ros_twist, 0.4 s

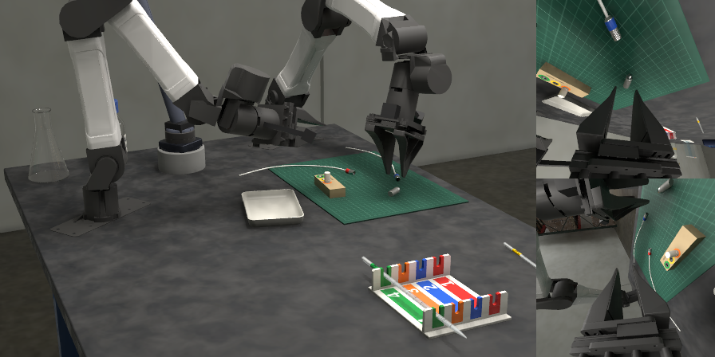R 339 7 123, 23 92 -32, 6 -34 -94, 23. L 465 84 45, -1 -40 -92, 100 2 -2, 30. Camera 1194 -1382 581, -54 78 -32, 82 57 -2

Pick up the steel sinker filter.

right_twist: {linear: {x: -0.002, y: 0.001, z: 0.001}, angular: {x: 0.00, y: -0.01, z: 0.01}}
right_gripper: {position: 0.023}
left_twist: {linear: {x: 0.002, y: -0.001, z: -0.009}, angular: {x: 0.00, y: -0.01, z: -0.03}}
left_gripper: {position: 0.030}
